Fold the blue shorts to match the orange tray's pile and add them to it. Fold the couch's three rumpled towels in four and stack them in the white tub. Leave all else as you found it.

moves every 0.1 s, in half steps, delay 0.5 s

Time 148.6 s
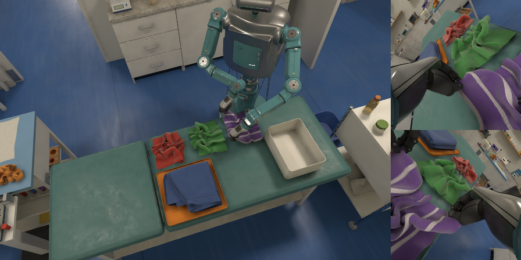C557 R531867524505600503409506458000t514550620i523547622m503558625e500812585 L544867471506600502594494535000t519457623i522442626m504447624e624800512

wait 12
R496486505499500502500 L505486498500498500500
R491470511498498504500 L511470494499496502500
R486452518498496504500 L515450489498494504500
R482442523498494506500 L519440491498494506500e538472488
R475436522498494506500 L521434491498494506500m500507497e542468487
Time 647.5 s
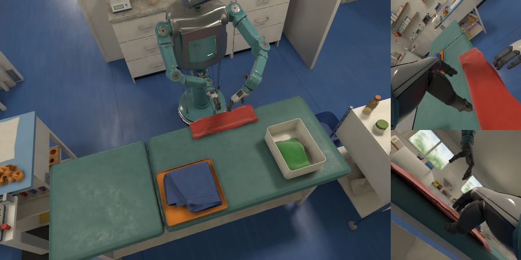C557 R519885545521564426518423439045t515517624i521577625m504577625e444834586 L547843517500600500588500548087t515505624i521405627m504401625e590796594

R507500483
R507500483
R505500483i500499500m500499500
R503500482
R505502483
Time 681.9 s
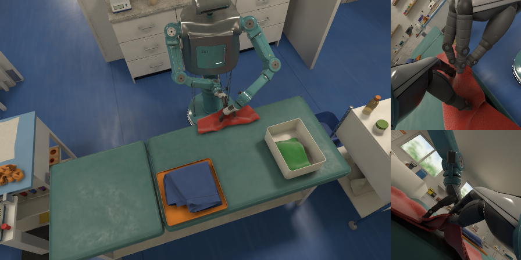C557 R533871534523554419515416449000t514536625i522550626m502549625e454833577 L535883523500600501596500528081t515501625i521407628m504402626e608817575

L500500500t501490496i500512496m500516498
Lt500506502i500499500m500501501
Lt499522504i500485502m500487502
L500500500t499530503i500479501m500482501
Lt499529501i500481500m500485500
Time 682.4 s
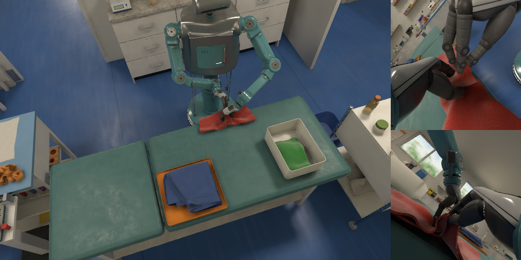C557 R533871534523554419515416449000t514536625i522550626m502549625e454833577 L535883523500600500596500528021t516464621i521431625m504424624e608817575

Lt499522499i500490500
Lt500511499i500497500
Lt500501499
Lt500495500i500503500m500503500
Lt500493500
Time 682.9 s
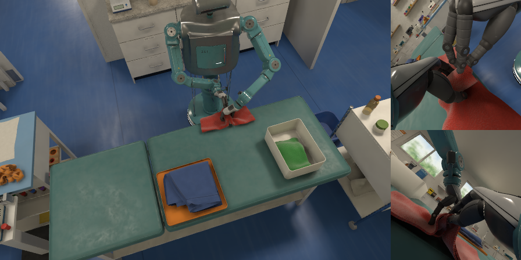C557 R533871534523554419515416448000t514536625i522550626m502549625e454833577 L535883523500600501596500528062t515491625i521414626m504413625e608817575

L500498500t500490501i500504500m500503500
Lt501479500i500512500m500507500
Lt501470496i500519498m500511498
Li500517498m500511499
Lt501487497m500508499
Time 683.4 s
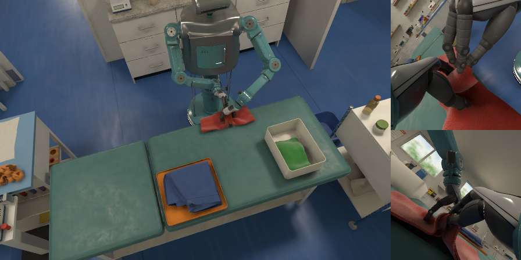C557 R533871534523554419515416448000t514536625i522550626m502549625e454833577 L535883523500600501596500528069t515497624i521412626m504412625e608817575

Lt500502500i500499500m500501500
L500498500t499514502i500492501m500496501
Lt499519502i500489501m500493501
Lt499516502i500491501
Lt500509501
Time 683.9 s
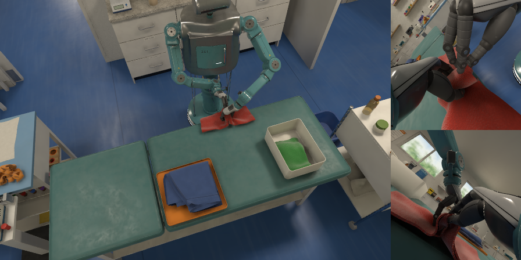C557 R533871534523554419515416448000t514536625i522550626m502549625e454833577 L535883523500600501596500528026t516468622i521430624m504425624e608817575

hold
hold
Lt500497500i500502500m500502501
Lt500493500i500503500m500501501
Lt500498500i500501500
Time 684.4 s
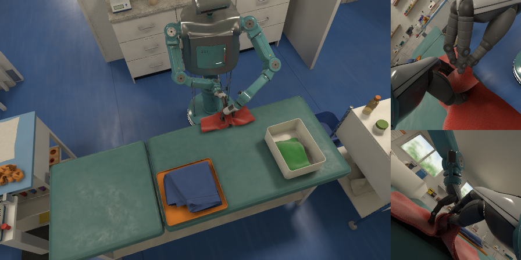C557 R533871534523554419515416448000t514536625i522550626m502549625e454833577 L535883523500600501596500528054t515487624i521419626m504419625e608817575

Li500501500m500501500
Lt500499500i500503500m500504500
Lt500496499m500502499
L500498500t499500500i500501500m500501500
Lt500497500i500503500m500502500
Lt500493499i500506499m500504499
Lt500499500i500501500m500501500
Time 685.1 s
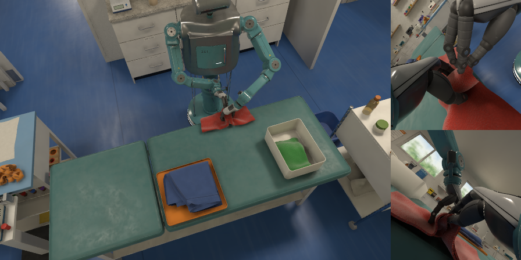C557 R533871534523554419515416448000t514536625i522550626m502549625e454833577 L535883523500600501596500528050t515485624i521421626m504420626e608817575

Lt500502500
hold
hold
hold
L500498500498500499500t500497500i500502500m500503500
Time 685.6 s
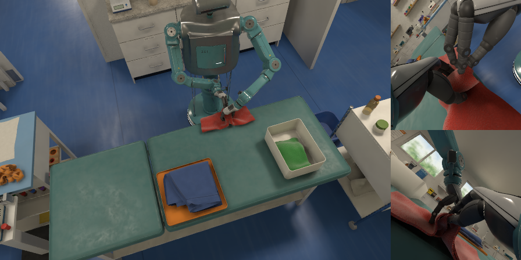C557 R533871534523554419515416448000t514536625i522550626m502549625e454833577 L535883523500600501596500528039t515479624i521427625m504425625e608817575

Lt501492499i500506499m500503499
L500496500t501480496i500514497m500507498
L500494500t502470491i500520494m500510497
L500492500t502473491i500519495m500511498
L500492500t502479492i499515495m500509498
L500492500t502481493i499515496m500508499
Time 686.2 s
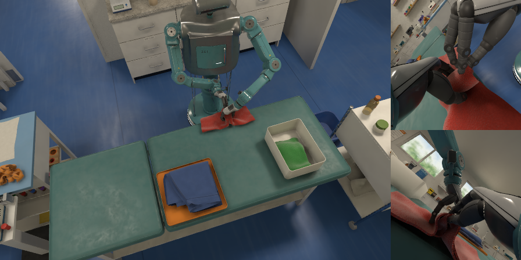C557 R533871534523554419515416448000t514536625i522550626m502549625e454833577 L535882523500600500596500528041t515481624i521425626m504425625e608817576

L500494500t502480492i499516495m500508498
L500494500t503479492i500517495m500509498
Lt503477491i499518494m500510498
L500496500t503476490i499518493m500509497
L502496501t503475490i499519493m500510497
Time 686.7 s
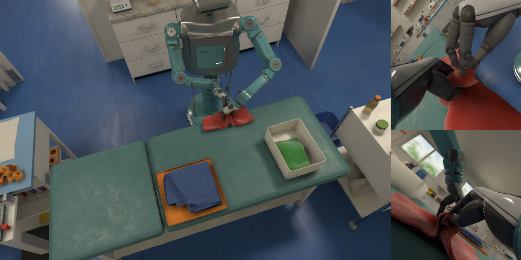C557 R533871534523554419515416448000t514536625i522550626m502549625e454833577 L536881523500600500596500528014t516464621i521437623m504434623e609816575

Li500520492
L500498500
L500498500t503474489m501511496
hold
Li497520492
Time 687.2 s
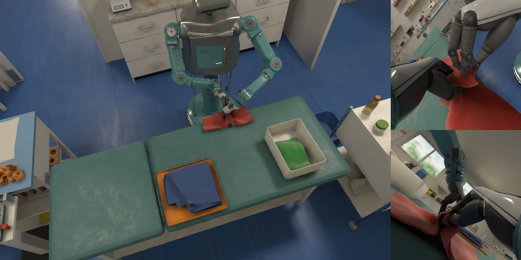C557 R533871534523554419515416448000t514536625i522550626m502549625e454833577 L535880523500600500596500528012t515464622i520438624m504437624e610816575

hold
Lt502473488i498521492
hold
Lm500511496
hold
Li498521491
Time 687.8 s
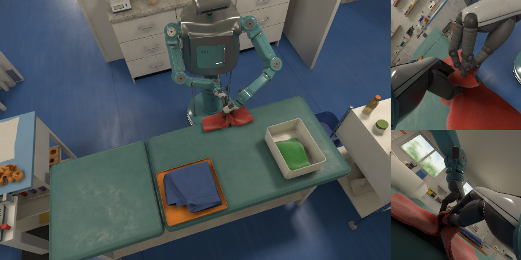C557 R533871534523554419515416448000t514536625i522550626m502549625e454833577 L536879523500600500596500528011t517464623i522439625m505437625e610816575

hold
Rt504534485i497479490m502491495 Lm500511495
R500500500502500501500t503521492i498490495m502499497
Rt501507498i499502499m501504499
Rt501496499i500510500m502512500
Rt501495499i501514500m502512500
Rt501494499i500510499m502510500
Ri500505499m501503500
